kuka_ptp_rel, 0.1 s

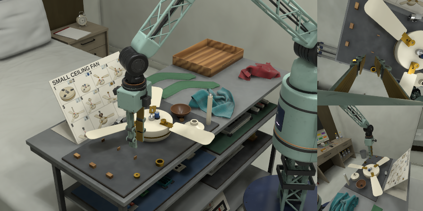R joints -27 46 93 -1 41 54, 781 372 929, 0 -2 -100, -45 -89 2, 39. Torso joints 148. Base. Camera 627 1719 1885, 4 -86 -51, -100 -5 0

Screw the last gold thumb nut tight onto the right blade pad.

PTP_REL {A1 -0.99, A2 0.86, A3 -0.99, A4 0.27, A5 0.13, A6 -7.62}
